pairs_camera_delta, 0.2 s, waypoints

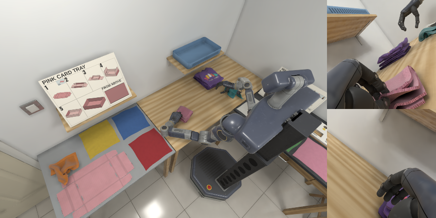R 507 -170 1496, -45 41 79, -72 -69 -5, 43, tips 15 18 124, 21 76 125, 4 76 125, -13 76 122, -28 78 109. L 144 69 1416, 37 -1 93, -41 90 17, 0, tips 16 -43 123, 22 -56 126, 4 -54 125, -13 -50 122, -28 -52 109. Base. Camera 1225, 2 -58 -81

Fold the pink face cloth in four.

R: position x=-18 y=+10 z=-2 rotation rx=+0.8 ry=-2.3 rz=-4.5 grip=+1 thumb thumb_x=+0 thumb_y=+0 thumb_z=+0 index index_x=+0 index_y=+0 index_z=+0 middle middle_x=+0 middle_y=+0 middle_z=+0 ring ring_x=+0 ring_y=+1 ring_z=+0 little little_x=+0 little_y=+1 little_z=+0 | L: position x=+0 y=-3 z=-2 grip=+1 thumb thumb_x=-1 thumb_y=+1 thumb_z=+0 index index_x=-1 index_y=+2 index_z=-1 middle middle_x=+0 middle_y=-2 middle_z=+0 ring ring_x=+0 ring_y=-7 ring_z=+0 little little_x=-1 little_y=-6 little_z=+0
